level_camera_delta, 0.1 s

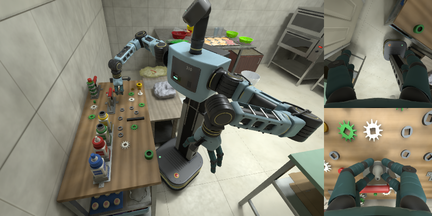R -291 674 919, 0 100 0, 18 0 -98, 15, tips 19 -16 129, 19 15 130, -19 15 129, -19 -16 130. L 170 488 300, 0 100 0, -65 0 76, 112, tips 19 66 131, 19 -66 131, -19 -66 131, -19 66 131. Base. Camera 1628, 3 66 75, 100 -5 0

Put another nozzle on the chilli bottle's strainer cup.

R513457439500487499485t499513495i500480491m500481492r500522490 L499500499 B500500500
